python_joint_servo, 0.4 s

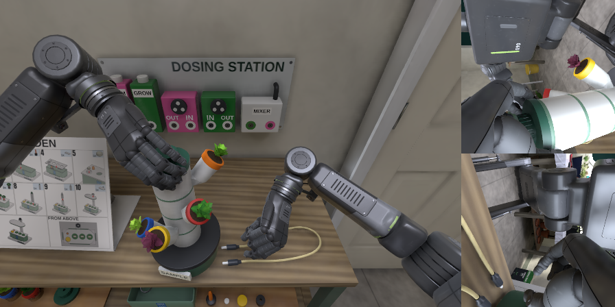R joints 61 30 -57 91 119 -99 -142, 377 -39 87, -8 73 -68, -99 -11 0, 12, tips 15 28 125, 15 66 125, 6 44 74, -10 40 66, -21 39 60. L joints 84 41 -49 94 132 -99 -113, 418 114 295, 22 -64 -73, 96 28 5, 68, tips 23 -8 125, 22 -92 126, 5 -90 126, -12 -87 122, -28 -86 109. Torso joints 248. Base. Head 0 33. Camera 125 1 549, 79 0 -61, 0 -100 0
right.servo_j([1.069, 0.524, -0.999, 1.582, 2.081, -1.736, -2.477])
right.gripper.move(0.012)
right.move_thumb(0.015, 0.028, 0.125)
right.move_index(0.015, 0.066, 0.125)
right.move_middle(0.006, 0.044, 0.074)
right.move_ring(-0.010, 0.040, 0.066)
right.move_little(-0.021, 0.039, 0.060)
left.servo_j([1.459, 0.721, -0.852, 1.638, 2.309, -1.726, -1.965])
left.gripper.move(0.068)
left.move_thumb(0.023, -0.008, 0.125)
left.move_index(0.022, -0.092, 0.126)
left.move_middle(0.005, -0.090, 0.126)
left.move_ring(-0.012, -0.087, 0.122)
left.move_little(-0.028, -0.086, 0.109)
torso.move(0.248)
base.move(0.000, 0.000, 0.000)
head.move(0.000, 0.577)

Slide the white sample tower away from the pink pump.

right.servo_j([1.064, 0.524, -1.001, 1.578, 2.078, -1.736, -2.482])
right.move_thumb(0.015, 0.027, 0.125)
right.move_ring(-0.010, 0.041, 0.066)
left.servo_j([1.444, 0.716, -0.847, 1.634, 2.308, -1.739, -1.962])
left.gripper.move(0.053)
left.move_thumb(0.018, -0.048, 0.116)
left.move_index(0.020, -0.067, 0.124)
left.move_middle(0.004, -0.077, 0.123)
left.move_ring(-0.012, -0.082, 0.122)
torso.move(0.250)
head.move(0.001, 0.574)
